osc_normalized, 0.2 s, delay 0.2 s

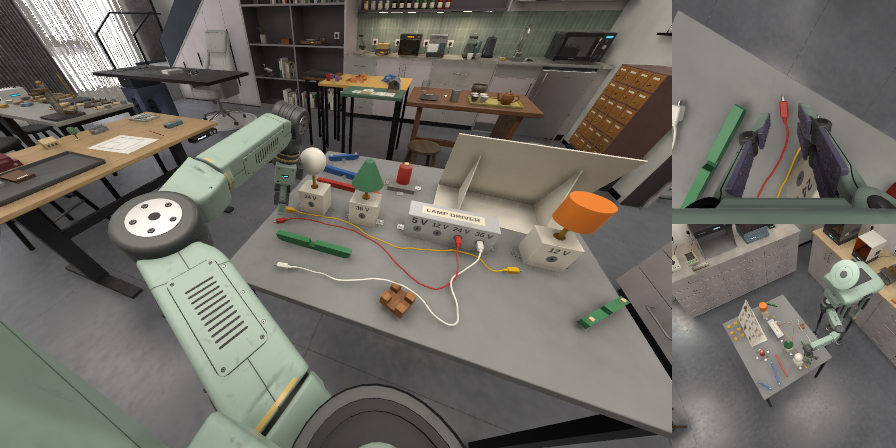R 657 409 71, -14 20 -97, 83 56 0, 35. Base. Camera 232 35 482, 67 31 -67, 41 -91 0

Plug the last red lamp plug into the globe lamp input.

[0.002, -0.001, -0.004, -0.007, 0.005, 0.005, 0.42, 0.000, 0.000, 0.000]
